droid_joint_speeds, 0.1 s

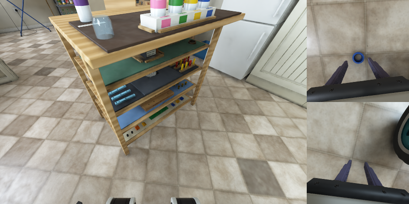R joints -26 6 14 56 -159 33 -28, 59 -353 48, 0 0 -100, 0 100 0, 50. L joints -25 5 16 65 -164 43 -24, 108 358 74, 0 0 -100, 0 -100 0, 80. Torso joints 28. Base. Head 0 46. Camera 151 0 998, 70 0 -72, 0 -100 0

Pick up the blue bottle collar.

[0.03, 0.00, 0.00, -0.04, 0.00, -0.01, -0.01, 0.61, 0.03, 0.01, -0.01, -0.06, 0.00, -0.03, -0.01, 0.38, -0.004, 0.000, 0.000, 0.00, 0.00, 0.00]
